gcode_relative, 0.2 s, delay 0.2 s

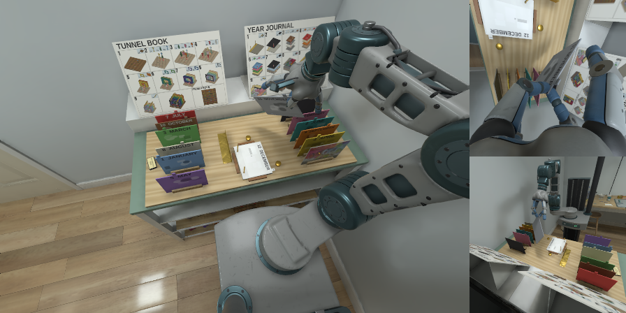R 470 -123 308, 43 -5 -90, 74 -55 38, 0, tips 0 -7 156, 97 0 155, 0 8 156, -99 0 156. Base. Head -10 58. Camera 7 151 742, 52 -9 -85, -17 -99 0

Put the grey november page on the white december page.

G91 G1 X-14.1 Y7.6 Z-12.3 A9.0 B1.3 C-4.4 S0.0
